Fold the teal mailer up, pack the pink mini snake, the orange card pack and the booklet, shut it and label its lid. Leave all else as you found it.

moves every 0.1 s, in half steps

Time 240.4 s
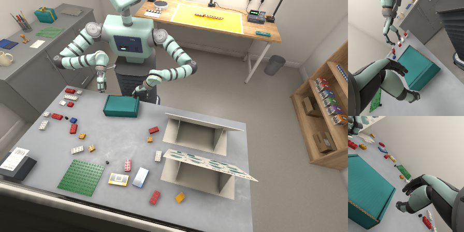C554 R395698438502596473493473404025t513522604i518559605m503561605e325677477 L462698428500600491600500498056t513495604i518426605m503426605e540667470

R417496484479508499500i500502500 L561498575496504501500
R417496482479508499500 L563498576496504499500
R417496482479508499500m500501500 L563498574496504499500
R417496482479508499500e444460570 L555496568496504499500
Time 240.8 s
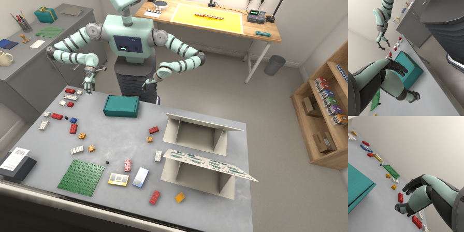C554 R377698433500591458487459410035t512516604i518563605m503563605e309673493 L475698444499599486600500495056t513495604i518426605m503426605e555662488

R417496482479508499500e452454568 L532498541
R417496482479508499500e461456566
R416496481479508499500e471460561 L501500502
R416496481479508497500e476462558 L500498500500500500500
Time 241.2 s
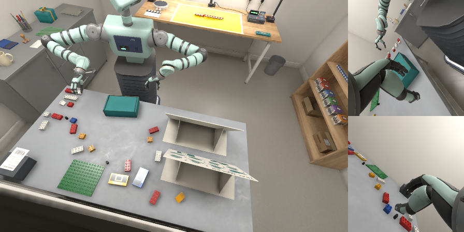C554 R358697428498583444482445418035t512515604i518563605m503563605e300662508 L478698447499599486600500495056t513495604i518426605m503426605e559659494

R417496482479508497500e482464550
R419496484479508499500e488470540
R419496484479508499500e492478533
R417496482479508499500e495486528
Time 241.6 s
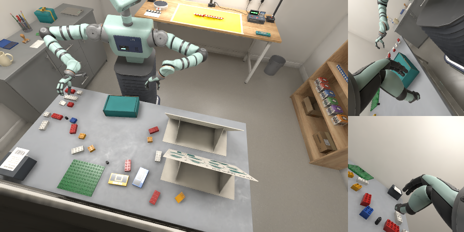C554 R339697424496573432476433429035t512515604i518563605m503563605e297655519 L478698447499599486600500495056t513495604i518426605m503426605e559659494

R417496482479510499500e497488519
R419494482479510497500e498496515
R419496482479508497500e499502511
R419496482479508499500e498508509
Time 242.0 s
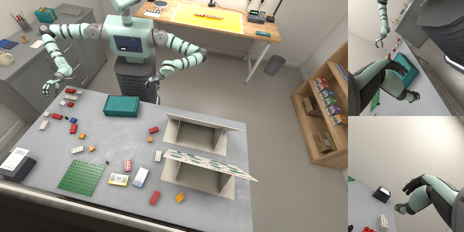C554 R321696419493562422471424442035t512515604i518563605m503563605e296652523 L478698447499599486600500495056t513495604i518426605m503426605e559659494

R419496482479508499500
R426498484481508499500
R457496493
hold
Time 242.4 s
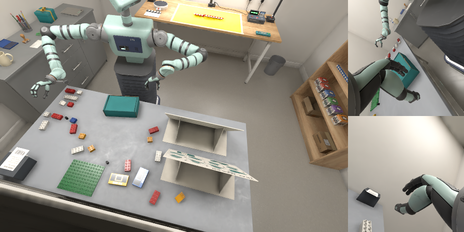C554 R308696416490554416469418451035t512515604i518563605m503563605e296655524 L478698447499599486600500495056t513495604i518426605m503426605e559659494

R501496504498502501500
hold
hold
hold
hold
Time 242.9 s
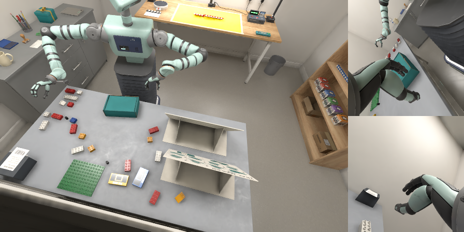C554 R308696416489553416468418452035t512515604i518563605m503563605e296656524 L478698447499599486600500495056t513495604i518426605m503426605e559659494

B501496504
R502496501 B502486515
B504472529
B507459541
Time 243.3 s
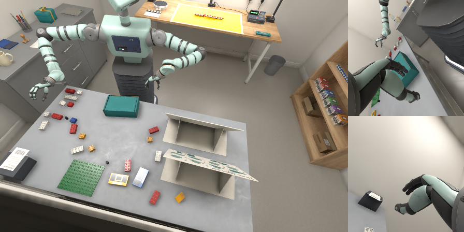C554 R310695408494553415472418450035t512515604i518563605m503563605e291656517 L477698449500599486600501501056t513495604i518426605m503426605e555659499

B509450550
B510444556
B511442559
B511444558
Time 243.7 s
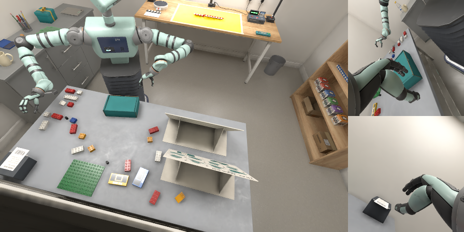C554 R309696384509553416480418446035t512515604i518563605m503563605e274656489 L466698454503599486598500518056t513495604i518426605m503426605e537659516

B509449553
B507457544
B506468533
B503482519
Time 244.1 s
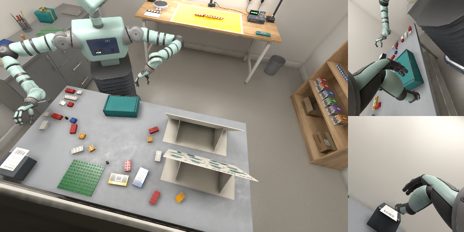C554 R312696367520553418487418444035t512515604i518563605m503563605e264656465 L460698456505599487595499530056t513495604i518426605m503426605e521659529

hold
hold
hold
hold
